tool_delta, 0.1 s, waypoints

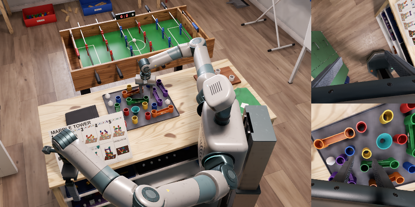R -87 1491 1519, 0 100 0, -99 0 13, 54. L -316 1109 653, 0 100 0, 3 0 100, 128. Base. Camera 1610, -1 72 70, 100 2 0

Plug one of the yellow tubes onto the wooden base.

R505509533500500500500 L500500500500500500500 B500500500
